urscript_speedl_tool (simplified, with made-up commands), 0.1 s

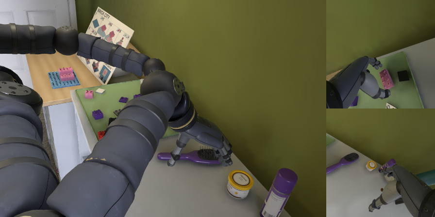R 114 441 465, 0 100 0, 96 0 28, 96, tips 15 -12 123, 21 106 124, 4 106 125, -13 107 122, -28 104 102. L 87 593 879, 0 100 0, -68 0 -73, 74, tips 15 -3 124, 24 -91 125, 6 -92 125, -10 -40 66, -21 -39 60. Base. Camera 1492, 5 56 83, 100 -9 0

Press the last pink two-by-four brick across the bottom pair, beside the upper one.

right: speedl(in_tool([0.000, 0.000, 0.000, 0.00, 0.00, 0.00]), a=5)
right: rq_move(0)
right: set_thumb([0.000, 0.000, 0.000])
right: set_index([0.000, 0.000, 0.000])
right: set_middle([0.000, 0.000, 0.000])
right: set_ring([0.000, 0.000, 0.000])
right: set_little([0.000, 0.000, 0.000])
left: speedl(in_tool([0.001, 0.002, 0.056, 0.00, 0.00, 0.00]), a=5)
left: rq_move(59)
left: set_thumb([0.000, 0.000, 0.000])
left: set_index([0.000, 0.000, 0.000])
left: set_middle([0.000, 0.000, 0.000])
left: set_ring([0.000, 0.000, 0.000])
left: set_little([0.000, 0.000, 0.000])
set_base([0.000, 0.000, 0.00])
